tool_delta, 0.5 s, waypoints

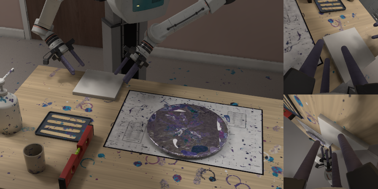R -286 983 1589, 64 61 -46, -50 79 35, 58. L -68 985 1526, -60 64 -48, -79 -38 47, 58. Camera 1063, 1 58 82, 100 -2 0

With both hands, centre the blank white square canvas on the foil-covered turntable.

R494519534500500500500 L474498528500500500500
